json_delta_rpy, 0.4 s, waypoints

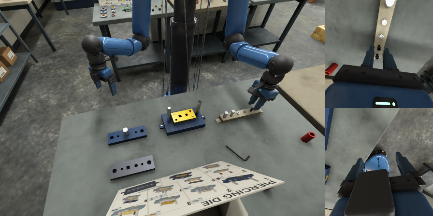R 427 -416 117, 6 -4 -100, -50 -87 0, 94. L 501 305 73, 1 0 -100, -97 -26 -1, 28. Base. Camera 989 -113 645, -64 -3 -77, -2 100 -3

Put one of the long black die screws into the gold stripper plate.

{"right": {"rotation": {"roll": -0.4, "pitch": -0.2, "yaw": 0.0}}, "left": {"position": {"x": -0.6, "y": 0.7, "z": -19.1}, "rotation": {"roll": 0.0, "pitch": 0.1, "yaw": -0.1}}, "base": {"forward": 0.0, "left": -0.1, "turn_left": 0.0}}
